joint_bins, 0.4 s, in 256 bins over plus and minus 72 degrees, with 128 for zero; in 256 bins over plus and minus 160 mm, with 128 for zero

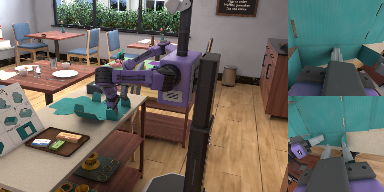R joints 102 47 65 112 -57 -60 70, 447 -83 92, -2 41 -91, 4 -91 -41, 38. L joints 97 35 57 107 -72 -44 78, 446 39 16, 3 -41 -91, 3 -91 42, 0. Torso joints 717. Base. Camera -261 1392 722, 33 -87 -36, -93 -37 3

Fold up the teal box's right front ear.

123 117 128 124 119 135 136 107 129 129 128 130 127 128 129 0 127 128 128 128
